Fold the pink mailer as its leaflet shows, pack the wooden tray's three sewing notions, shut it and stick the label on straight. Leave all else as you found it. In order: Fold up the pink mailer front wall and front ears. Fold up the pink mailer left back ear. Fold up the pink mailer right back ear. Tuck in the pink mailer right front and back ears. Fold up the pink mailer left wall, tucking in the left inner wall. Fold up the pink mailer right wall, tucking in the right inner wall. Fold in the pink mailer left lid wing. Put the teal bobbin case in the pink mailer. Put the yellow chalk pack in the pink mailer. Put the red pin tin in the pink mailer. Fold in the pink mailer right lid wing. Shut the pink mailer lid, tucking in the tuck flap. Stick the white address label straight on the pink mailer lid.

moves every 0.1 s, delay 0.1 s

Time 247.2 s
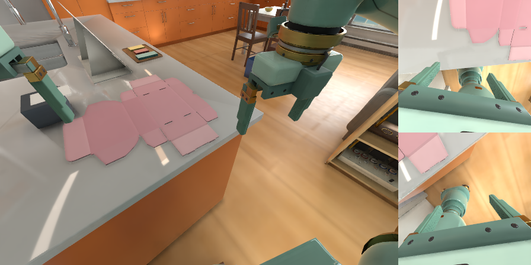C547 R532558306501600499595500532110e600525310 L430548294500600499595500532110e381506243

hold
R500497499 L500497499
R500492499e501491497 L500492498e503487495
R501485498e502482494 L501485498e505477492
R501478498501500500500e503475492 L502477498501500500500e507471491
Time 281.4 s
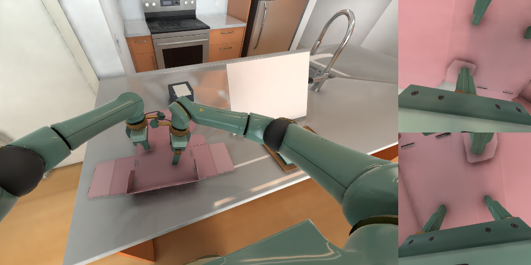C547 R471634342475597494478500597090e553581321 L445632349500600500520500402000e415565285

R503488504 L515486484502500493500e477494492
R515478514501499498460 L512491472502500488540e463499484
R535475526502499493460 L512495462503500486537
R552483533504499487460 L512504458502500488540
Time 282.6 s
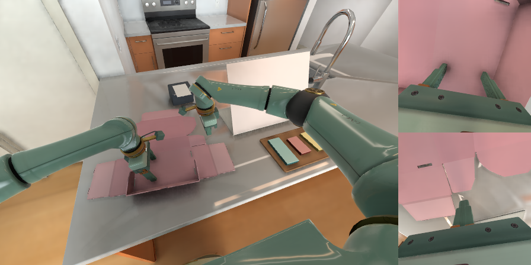C547 R507627363513599504474500597000e564563327 L456634325521598504521500402080e394570271

hold
hold
hold
hold
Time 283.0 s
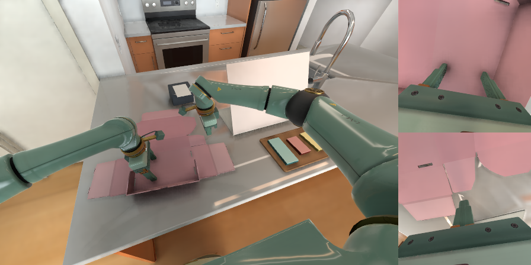C547 R508627363513599504474500597000e564563327 L456634325521598504521500402080e395570272

hold
R499500501
R499500502
R499501502
R499501502
hold
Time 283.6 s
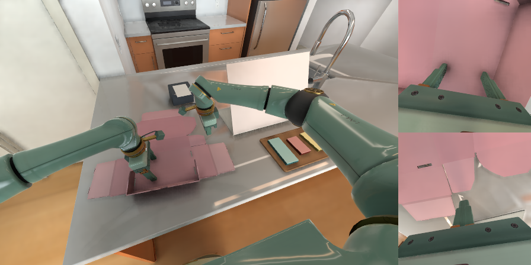C547 R507627364513599504474500597000e563563327 L456634325521598504521500402080e395570272

hold
R500514498500503500500
R501527496500505500500
R501527497
R499516500
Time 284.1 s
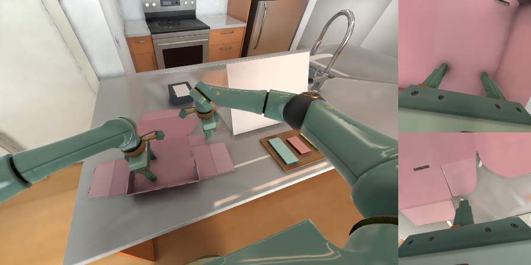C547 R508632363514599503478500598000e563567327 L456634325521598504521500402080e395570272

R494507499e495501500
R490505498e491498502
R489504498
R491502499
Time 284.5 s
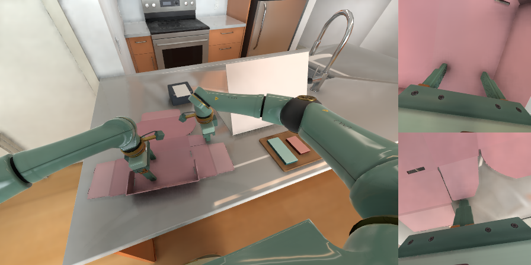C547 R507635363514599504479499598000e561567327 L455634326520598504521500402080e394570272

R494500499
R495499499
R495497499
R495494499
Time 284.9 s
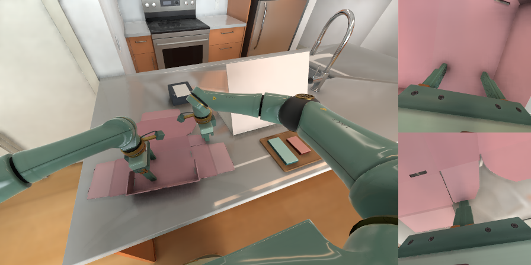C547 R506635362515599504479499598000e560567327 L455634325520598504521500402080e394570272

R493487499
R489481498
R483477496
R478477495
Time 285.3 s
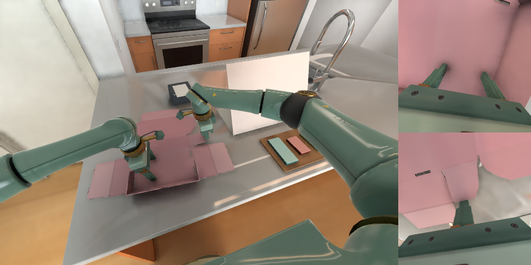C547 R505630362515599504479499598000e560564327 L455634325520598504521500402080e394570272

R471480493498499503500
R466485492498499505500
R465493492498500507500
R466499494498500508500
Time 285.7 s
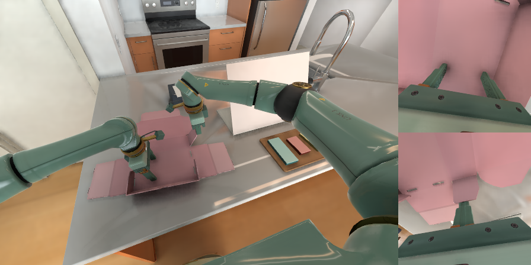C547 R495621360512599503478500598000e555560329 L456634326520598504521500402080e395570272

R468507494498500508500
R470514494499500506500
R475520495500500504500
R481522497500500502500
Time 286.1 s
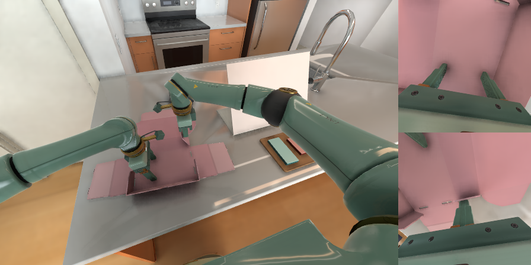C547 R482624356502600500479500598000e547564327 L456634326521598504521500402080e395570272

R488521499
R493517500
R497510500
hold
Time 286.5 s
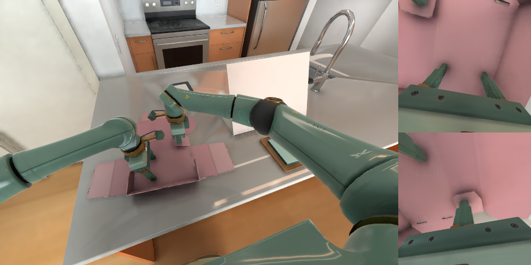C547 R476632355500600500479500598000e541569325 L456634325521598504521500402080e395570272

hold
hold
R497491500500500500520
R496482500500500500540
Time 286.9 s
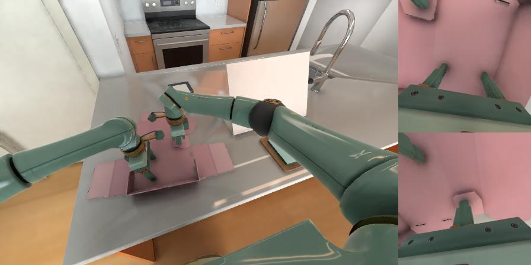C547 R476632355500600500479500598000e541569325 L456634326521598504521500402080e395570272

R506481501500500500540
R518487501499500500540
R516493501499500500540
R506498501500500500539
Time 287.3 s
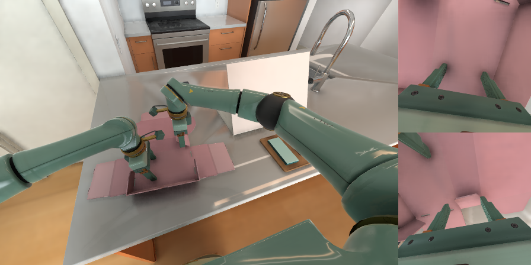C547 R479625355500600500479500598082e545565327 L456634326521598504521500402080e395570272

hold
hold
hold
R502501501
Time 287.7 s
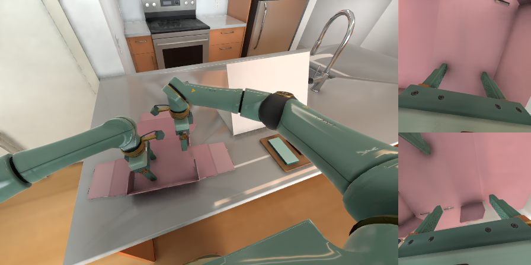C547 R480625355500600501478499598110e547565327 L456634326521598504521500402080e395570272

R513504503
R524507504499500499500
R521508500497500499500
R511506494495500499500
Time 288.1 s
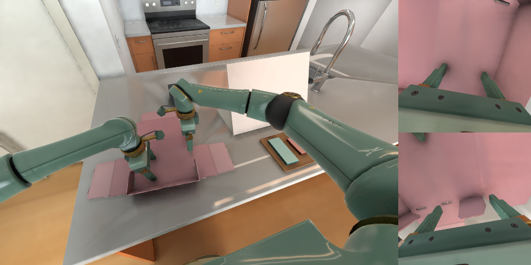C547 R486627356500600500479500598110e551566327 L456634325520598504521500402080e395570272

R504497491494500499500
R503488490494500499500
R503482485493500498500
R504479479492500498500
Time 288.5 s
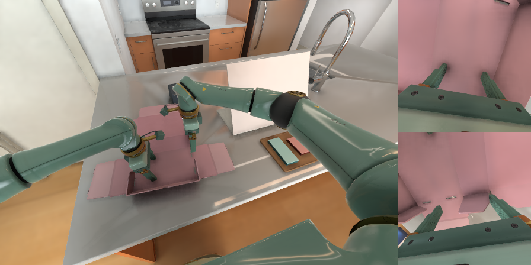C547 R489624352501600493479508597110e554565327 L456634325521598504521500402080e395570272

R505481472492500498500
R506485467493500498500
R507493464495500499500
R508500464
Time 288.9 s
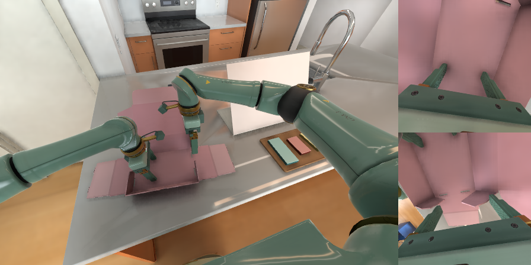C547 R491616342503599486479514597110e558561328 L456634325521598504520500402080e395570272

R507505467
R506508473496500499488
R504510482501500500500
R502512491506500501500
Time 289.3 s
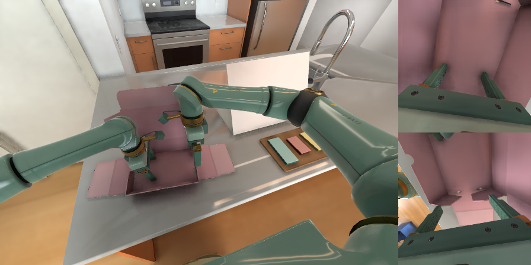C547 R493616330503599486479514597098e563563327 L456634325521598504520500402080e395570272

R500510499506500501500
R499513505505500500484
R498515508504500500500
R496515507504500500487 L500507500
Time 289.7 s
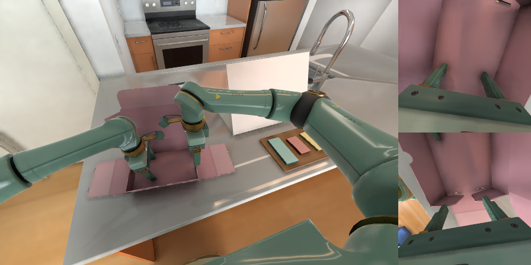C547 R493617331501600494479506598081e565564327 L456634326521598504520500402080e395570272

R494516506504500500500 L499491500
R492514505504499501487 L497472500
R495514503503499500500 L491452500
L483447498500501501500
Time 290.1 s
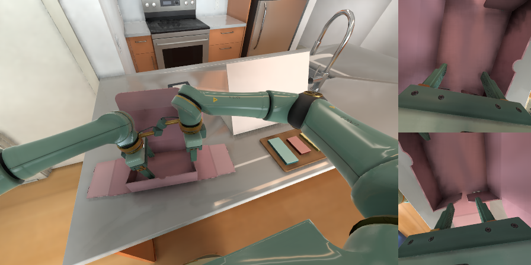C547 R491619332500600500479500598051e564565327 L455626325520598504520500402080e393567272

R500510502 L465459496499507509500
L449475494498515516473
L447487493498524515500
L452494493498531510460
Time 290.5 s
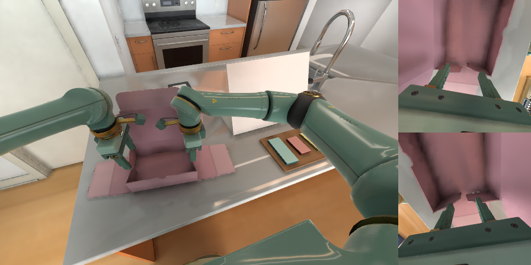C547 R490619332500600501479499598051e563565327 L439611322506600502506502400054e386554270

L457498494499536506463
L461501494499538503474
L464505496499538501500
L465509498500538500500
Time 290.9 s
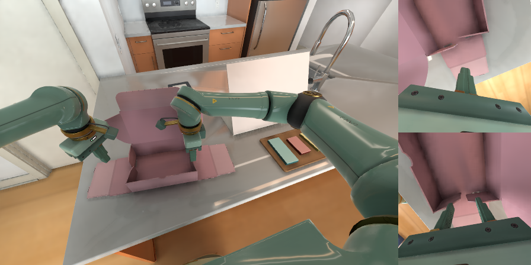C547 R491619332500600502479498598051e563565327 L422610319500600500455500411000e380554263

L465514501500538500500
L464517503499539501500
L465518503499539501500
L467520503500538500500
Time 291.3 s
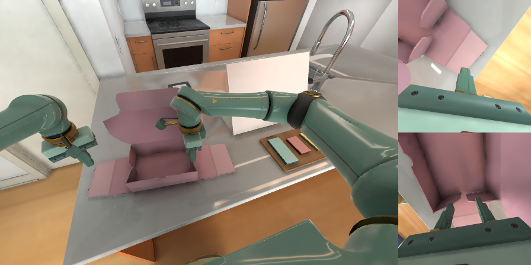C547 R491619332500600502479498598051e563565327 L407616320500600500414500449000e376560256

L473527502500533500500
L481532502500527500500
R501510502498500500500 L490523502500516501500
hold
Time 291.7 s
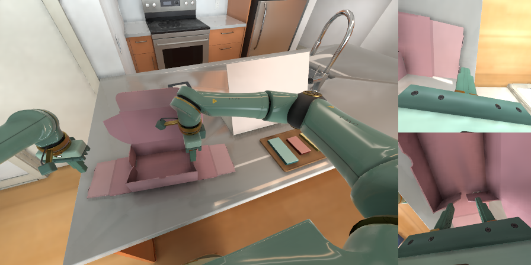C547 R491619332500600502478498598051e563565327 L397627320501600500400500491000e376567252

L501501501501501500500
L501501501
hold
R501511502498500499500
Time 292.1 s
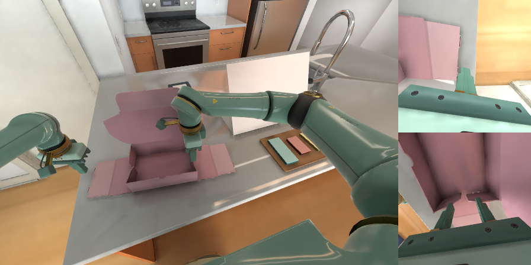C547 R491619332499600502479498598051e563565327 L397628320500600501400500493000e376569251

R501511501496501499500
R501512500493502498494
hold
hold
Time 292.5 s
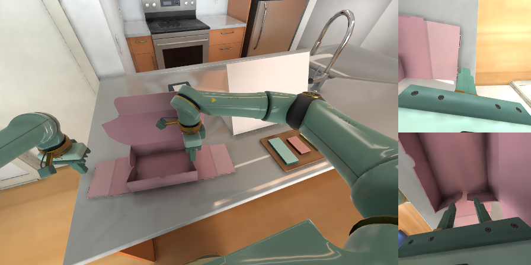C547 R491619331501600496480504598042e563565327 L397628320500600501400500493000e376569251

hold
hold
hold
R501511502 L501513502
R501512502 L502525503499501500500
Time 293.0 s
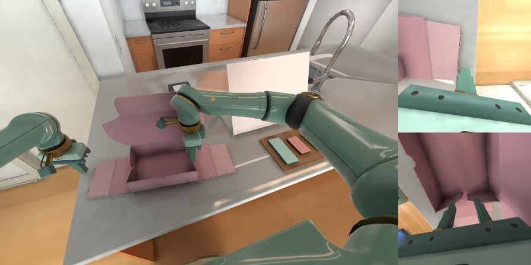C547 R491619331501600496480504598043e563566327 L397628320500600501400500493000e376569251

R501513502 L502524502
L502516502
L505507502
L508507503
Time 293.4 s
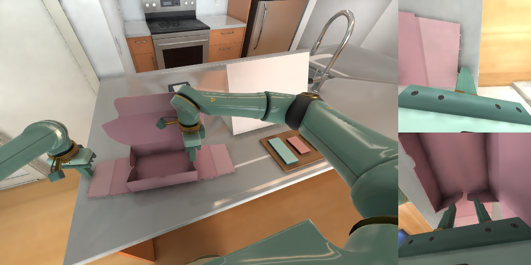C547 R490620332500600496480504598042e562566328 L397635321500600500400500494000e378573252

L509505503
L509503503
L508502503
L506500503
